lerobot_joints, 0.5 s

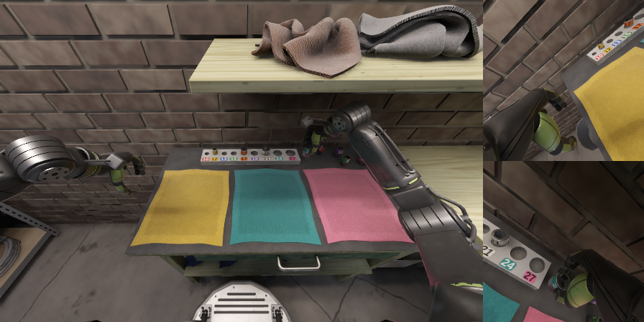R joints 54 40 -35 96 43 -88 31, 579 -265 869, 0 1 -100, 100 -1 0, 27, tips 15 26 124, 24 68 125, 7 68 125, -10 43 56, -22 42 51. L joints 83 86 -79 131 65 -68 49, 407 329 887, 0 1 -100, -100 1 0, 60, tips 15 -9 124, 24 -84 125, 6 -84 125, -10 -40 66, -22 -39 60. Torso joints 307. Base. Head 0 45. Camera 103 0 1278, 71 0 -71, 0 -100 0
{"right_j1.pos": 53.8, "right_j2.pos": 40.4, "right_j3.pos": -35.0, "right_j4.pos": 96.0, "right_j5.pos": 42.5, "right_j6.pos": -87.6, "right_j7.pos": 30.7, "right_grip.pos": 28, "right_thumb_x.pos": 14.9, "right_thumb_y.pos": 26.0, "right_thumb_z.pos": 124.3, "right_index_x.pos": 24.3, "right_index_y.pos": 68.0, "right_index_z.pos": 125.2, "right_middle_x.pos": 6.6, "right_middle_y.pos": 68.5, "right_middle_z.pos": 124.8, "right_ring_x.pos": -10.0, "right_ring_y.pos": 43.0, "right_ring_z.pos": 55.9, "right_little_x.pos": -21.8, "right_little_y.pos": 41.6, "right_little_z.pos": 50.6, "left_j1.pos": 83.4, "left_j2.pos": 86.2, "left_j3.pos": -78.9, "left_j4.pos": 131.1, "left_j5.pos": 65.2, "left_j6.pos": -68.1, "left_j7.pos": 48.9, "left_grip.pos": 62, "left_thumb_x.pos": 14.5, "left_thumb_y.pos": -9.2, "left_thumb_z.pos": 123.8, "left_index_x.pos": 23.9, "left_index_y.pos": -84.0, "left_index_z.pos": 125.3, "left_middle_x.pos": 6.4, "left_middle_y.pos": -84.2, "left_middle_z.pos": 125.2, "left_ring_x.pos": -10.2, "left_ring_y.pos": -40.3, "left_ring_z.pos": 65.9, "left_little_x.pos": -21.7, "left_little_y.pos": -38.6, "left_little_z.pos": 59.8, "t1.pos": 306.9, "forward.pos": 0.0, "left.pos": 0.0, "turn_left.pos": 0.0, "pan.pos": -0.1, "tilt.pos": 45.0}

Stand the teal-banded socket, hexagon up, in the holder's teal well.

{"right_j1.pos": 57.2, "right_j2.pos": 31.4, "right_j3.pos": -39.5, "right_j4.pos": 93.6, "right_j5.pos": 36.8, "right_j6.pos": -90.3, "right_j7.pos": 35.6, "right_grip.pos": 13, "right_thumb_x.pos": 16.4, "right_thumb_y.pos": 42.3, "right_thumb_z.pos": 120.1, "right_index_x.pos": 22.7, "right_index_y.pos": 59.0, "right_index_z.pos": 123.2, "right_middle_x.pos": 6.4, "right_middle_y.pos": 60.9, "right_middle_z.pos": 122.2, "right_ring_x.pos": -10.3, "right_ring_y.pos": 42.4, "right_ring_z.pos": 56.1, "right_little_x.pos": -21.0, "right_little_y.pos": 40.8, "right_little_z.pos": 51.0, "left_j1.pos": 83.4, "left_j2.pos": 86.3, "left_j3.pos": -78.9, "left_j4.pos": 131.1, "left_j5.pos": 65.2, "left_j6.pos": -68.1, "left_j7.pos": 48.9, "left_grip.pos": 62, "left_thumb_x.pos": 14.6, "left_thumb_y.pos": -9.2, "left_thumb_z.pos": 123.8, "left_index_x.pos": 23.9, "left_index_y.pos": -84.2, "left_index_z.pos": 125.3, "left_middle_x.pos": 6.4, "left_middle_y.pos": -84.3, "left_middle_z.pos": 125.2, "left_ring_x.pos": -10.3, "left_ring_y.pos": -40.2, "left_ring_z.pos": 65.8, "left_little_x.pos": -21.5, "left_little_y.pos": -38.6, "left_little_z.pos": 59.9, "t1.pos": 306.9, "forward.pos": 0.0, "left.pos": 0.0, "turn_left.pos": 0.0, "pan.pos": -0.2, "tilt.pos": 45.0}
